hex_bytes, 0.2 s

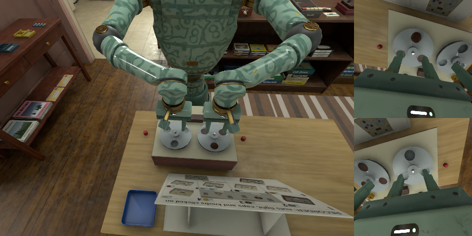R -21 503 334, 0 100 -1, -100 0 8, 50. L 128 504 322, -1 100 0, -100 -1 8, 50. Base. Camera 671, -2 80 60, 100 3 0

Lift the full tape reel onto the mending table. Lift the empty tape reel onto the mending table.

8077FF8C68008008008BE7F77F88B98008008008BE800800800
